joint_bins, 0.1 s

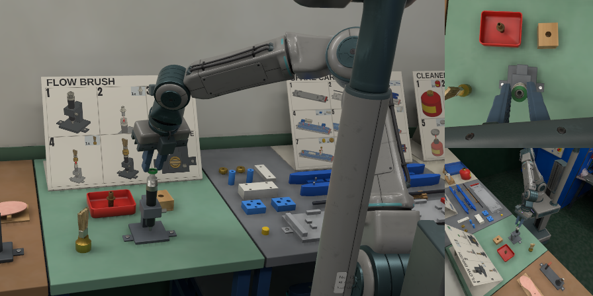R joints -2 32 61 99 -52 54 -119, 481 386 184, 37 15 -92, 37 -93 0, 20. Torso joints 490. Base. Camera -717 408 730, 91 -13 -38, -11 -99 8

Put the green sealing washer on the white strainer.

127 129 127 128 127 128 128 36 128 128 128 128
